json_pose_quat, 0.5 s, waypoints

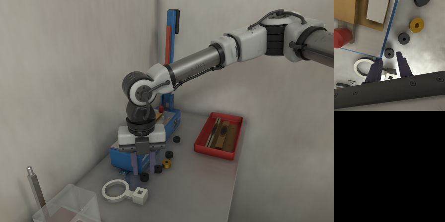R 714 121 40, 0 0 -100, -61 -79 0, 32. Base. Camera 345 405 428, 64 -64 -43, -71 -71 0
{"arm": {"position": [0.714, 0.121, 0.040], "rotation": [0.000, -0.946, 0.325, 0.000], "gripper": 0.032}, "base": [0.000, 0.000, 0.000]}

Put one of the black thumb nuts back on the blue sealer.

{"arm": {"position": [0.714, 0.122, 0.015], "gripper": 0.013}}
